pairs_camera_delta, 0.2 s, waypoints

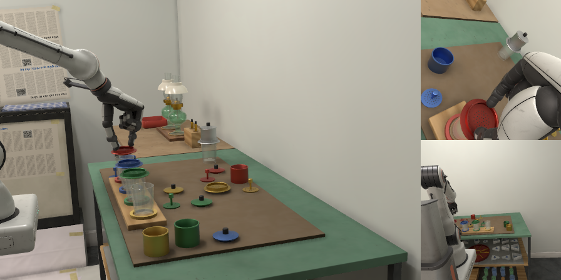R -279 7 1636, 7 98 19, 65 -19 73, 24, tips 21 35 177, 21 96 178, 9 64 89, -15 61 79, -31 59 72. Base. Camera 1270, -3 -98 -21

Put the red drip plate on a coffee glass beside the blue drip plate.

position x=-1 y=+3 z=+1 rotation rx=-0.2 ry=-0.1 rz=+0.5 grip=-15 thumb thumb_x=+1 thumb_y=+11 thumb_z=-2 index index_x=+2 index_y=-11 index_z=-3 middle middle_x=+0 middle_y=+0 middle_z=+0 ring ring_x=+0 ring_y=+0 ring_z=+0 little little_x=+1 little_y=+0 little_z=+0 | base forward=+0 left=+0 turn_left=+0.0
